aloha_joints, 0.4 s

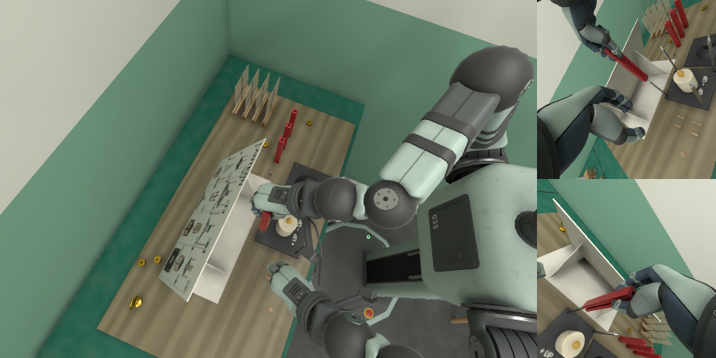R joints 147 -8 53 90 59 -21 17, 519 11 323, 0 0 -100, 97 -25 0, 13, tips 13 25 105, 20 51 106, 6 51 106, -8 36 47. L joints 162 29 22 124 14 -13 -42, 455 141 290, 1 0 -100, -78 63 0, 39, tips 13 -14 104, 20 -66 105, 6 -66 105, -8 -34 55. Torso joints 727. Base. Camera 540 168 880, -2 -39 -92, -99 -14 8
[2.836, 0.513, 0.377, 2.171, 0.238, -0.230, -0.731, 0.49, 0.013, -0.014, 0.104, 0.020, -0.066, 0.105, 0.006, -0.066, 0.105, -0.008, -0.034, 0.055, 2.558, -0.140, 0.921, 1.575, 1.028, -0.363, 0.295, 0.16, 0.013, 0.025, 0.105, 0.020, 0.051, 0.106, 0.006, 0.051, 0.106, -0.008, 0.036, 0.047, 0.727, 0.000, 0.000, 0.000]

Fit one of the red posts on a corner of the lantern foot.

[2.836, 0.513, 0.377, 2.171, 0.238, -0.230, -0.731, 0.49, 0.013, -0.014, 0.104, 0.021, -0.066, 0.105, 0.006, -0.066, 0.105, -0.008, -0.034, 0.055, 2.552, -0.149, 0.912, 1.585, 1.025, -0.344, 0.289, 0.00, 0.015, 0.038, 0.101, 0.019, 0.044, 0.104, 0.005, 0.044, 0.103, -0.008, 0.036, 0.047, 0.727, 0.000, 0.000, 0.000]
